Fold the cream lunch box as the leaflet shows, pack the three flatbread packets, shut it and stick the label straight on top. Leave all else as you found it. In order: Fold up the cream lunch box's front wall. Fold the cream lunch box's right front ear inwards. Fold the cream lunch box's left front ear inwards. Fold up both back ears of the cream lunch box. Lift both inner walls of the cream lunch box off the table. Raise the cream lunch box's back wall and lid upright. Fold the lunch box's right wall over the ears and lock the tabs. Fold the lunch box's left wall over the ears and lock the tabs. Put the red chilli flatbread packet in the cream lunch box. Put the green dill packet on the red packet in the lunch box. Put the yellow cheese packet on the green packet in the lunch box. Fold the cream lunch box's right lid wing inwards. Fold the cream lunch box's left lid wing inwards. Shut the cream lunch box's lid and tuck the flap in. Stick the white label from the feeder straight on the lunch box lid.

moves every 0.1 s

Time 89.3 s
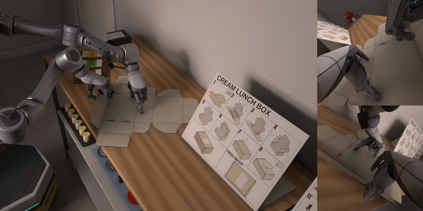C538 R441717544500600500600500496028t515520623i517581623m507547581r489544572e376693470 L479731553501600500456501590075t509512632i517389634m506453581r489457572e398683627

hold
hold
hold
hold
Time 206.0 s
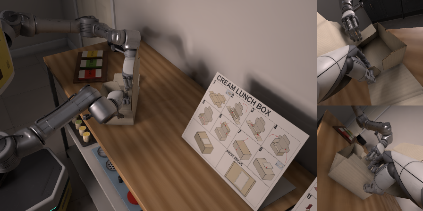C538 R465716523525587542500457590049t514522633i525588635m507585635r489581632e383687430 L468723571500600500497501600000t518457621i520443623m507451568r489454560e410685658

R499503498t500503500 Lt503481490 B502447536
Rt500503500 Lt503481490 B503441540
Rt500503500 Lt503481490 B503436544
Rt500503500 Lt503481490 B503433546
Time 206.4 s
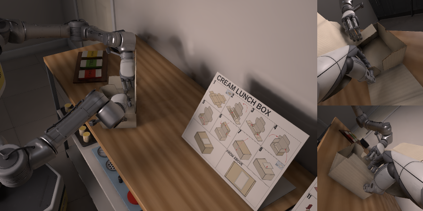C538 R468716517520587544490457590049t514522634i525588635m507585635r489581632e398687416 L466723566500600500485500599000t518457621i520443623m507451568r489454560e398685646

Rt500503500 Lt503481490 B503430547
Rt500503499 Lt503481490 B503430547
Rt500503499 Lt503481490 B503433546
Rt500503499 Lt503481490 B503436544
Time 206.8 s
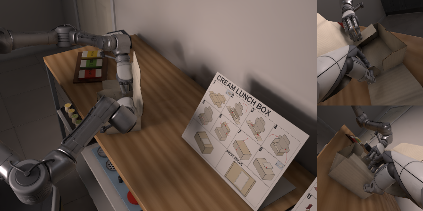C538 R473716511514587547478457587049t514522634i525588635m507585635r489581632e417687401 L464723559500600500472500596000t518457621i520443623m507451568r489454560e386685629

Rt500503500 Lt503481490 B503442540
Rt500503500 Lt503481490 B503448536
Rt500503500 Lt503481490 B502457530
Rt500503500 Lt503481490 B501466523
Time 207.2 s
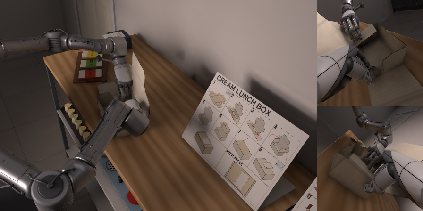C538 R478716508509587548469456584049t514522634i525588635m507585635r489581632e433687393 L463723554500600500462500592000t518457621i520443623m507451568r489454560e378685616

R499503501498500500500t500503500 Lt503481490 B500476516
Rt500503500 Lt503481490 B500487509
Rt500502499 Lt503481490
Rt500502499 Lt503481490
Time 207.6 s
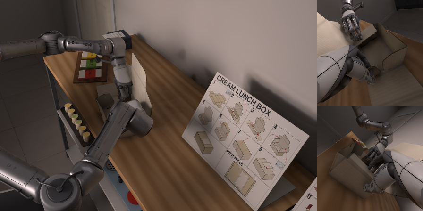C538 R479716507507588548466457584048t514523634i525588635m507585635r489581632e438687390 L463723553500600500459500591000t518457621i520443623m507451568r489454560e376685611

Rt500502499 Lt503481491
R500503500t500503500 Lt503481491
Rt500503500 Lt503481491
Rt500503500 Lt503481490
Rt500503500 Lt503481490
Rt500503500 Lt503481490
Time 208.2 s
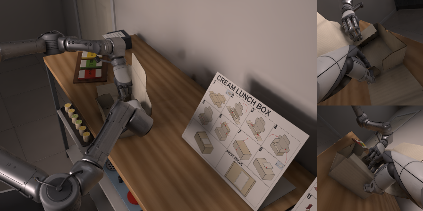C538 R479716507507588548466457584048t514522634i525588635m507585635r489581632e438687390 L463723553500600500459500591000t518457621i520443623m507451568r489454560e376685611

Rt500503500 Lt503481491
Rt500503499 Lt503481491
R499500500500500500500t500503499 L499500500500500500500t502485493i502511494
Rt500503499 Lt501495498i501504498
Rt500503500 Lt500501500i500499500
Rt500503500 L499500500
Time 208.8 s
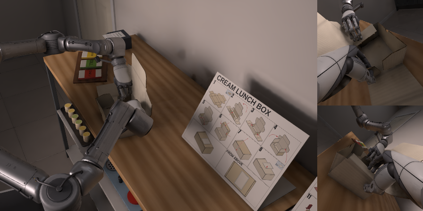C538 R479716507507587548466457584048t514521634i525587635m507584635r489581632e438687390 L463723553500600500459500591000t518458622i520442624m507451568r489454560e376685612

Rt500503500 Lt500501500i500499500
Rt500503500 Lt500501500
R500500500t500503499 Lt500503500i500497500
Rt500504499 Lt499507500i499492500m500500502r500501503
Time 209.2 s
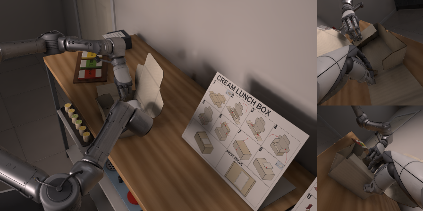C538 R479716507507587548466457584048t514521634i525587635m507584635r489581632e438687390 L463723553500600500459500591000t518461622i520440624m507451567r489454560e376685612

Rt500504499 Lt498511500i498489500m500502508r500502506
Rt500505500i499495500m500496500r500498500 Li498490500r500503507
Rt500505500 Lm499501512r500502507
Rt500505500 Lt500501500r500501505
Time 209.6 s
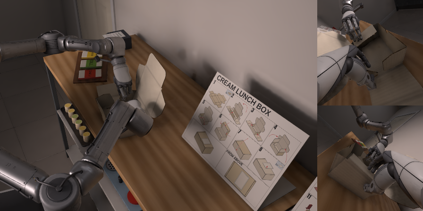C538 R479716507507587548466457584047t514522634i524586635m507583635r489579632e438687390 L463722553501600500459500591013t516471622i518429624m507454574r489457568e376685612

Rt500505499 Lt500499500m499499510
Rt500505499i500496500 Lm500499510r500500502
Rt500505499 Lm500498511
Rt500505499 Lm500498512
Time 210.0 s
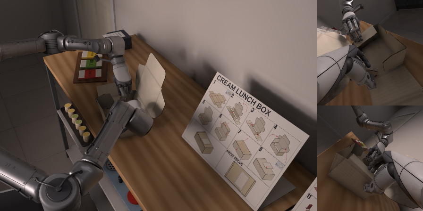C538 R479716507507587548466457584046t514522634i524586636m507583635r489579632e438687390 L463721553501600500459500591012t516470622i518428624m507454578r489457571e376684612

L500504502m499497512
L500494502m499497511
Rt500504499 L500482502
L500473501i500501500m500497505
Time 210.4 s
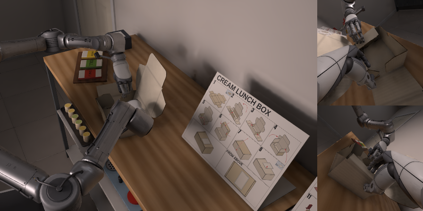C538 R479716507507587548466457583046t514522633i525586636m507583635r489579632e438687390 L463717553501600500459500591014t516470622i518428624m506451589r489457571e376682612

L497467499m500499498
L490466497499499501500m500501495
Rt500504500 L483469498499498502500
Rt500504500 L481478504497494505500m500501497
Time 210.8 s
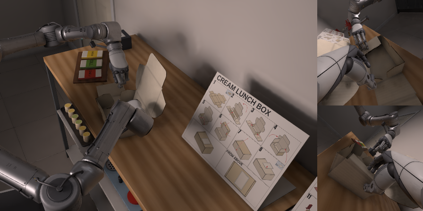C538 R479716507507587548466457583046t514522634i525586636m507583635r489579632e438687390 L458703552499600499457500590013t516470622i518429624m506452584r489457571e376676614

Rt500504500 L483489510494491507500m500501497
Rt500504499 L485497514493488509500
Rt500504499 L486498516493487509500m500501497
Rt500505499 L485499516492487510500
